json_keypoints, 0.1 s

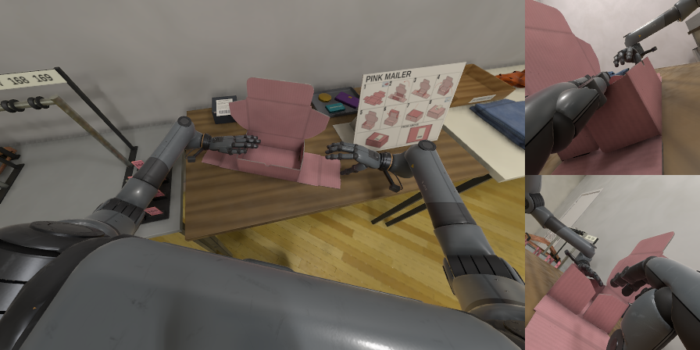R 546 -183 838, 7 73 -68, 6 68 73, 96, tips 17 -13 122, 29 106 123, 6 107 125, -18 107 121. L 533 190 791, -1 -59 -81, -32 77 -56, 27, tips 54 -104 74, 33 -143 97, 6 -153 101, -22 -143 98. Base. Head 12 58. Camera 111 12 1371, 52 11 -85, 20 -98 0
{"right": {"points": [537.6, -270.7, 919.6, 542.0, -222.8, 795.3, 549.5, -143.9, 880.1], "thumb": [16.7, -13.1, 121.5], "index": [29.1, 105.9, 123.4], "middle": [5.6, 106.9, 124.7], "ring": [-18.0, 107.2, 121.1]}, "left": {"points": [533.6, 260.9, 887.6, 525.2, 208.5, 777.4, 540.2, 172.1, 803.7], "thumb": [53.8, -104.1, 73.7], "index": [33.3, -142.7, 96.7], "middle": [5.6, -153.2, 101.3], "ring": [-21.8, -143.4, 97.8]}, "base": [0.0, 0.0, 0.000], "head": [0.202, 1.012]}

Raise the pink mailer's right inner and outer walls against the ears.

{"right": {"points": [542.2, -253.4, 916.6, 546.0, -205.7, 792.3, 553.8, -126.7, 876.9], "thumb": [17.2, -12.7, 122.2], "index": [29.2, 106.4, 123.0], "middle": [5.6, 107.5, 124.3], "ring": [-18.1, 107.2, 121.4]}, "left": {"points": [534.8, 261.2, 867.2, 523.7, 210.1, 756.7, 539.2, 174.2, 781.5], "thumb": [51.1, -104.7, 74.5], "index": [33.4, -143.1, 95.8], "middle": [5.6, -152.4, 101.9], "ring": [-19.8, -140.8, 100.9]}}
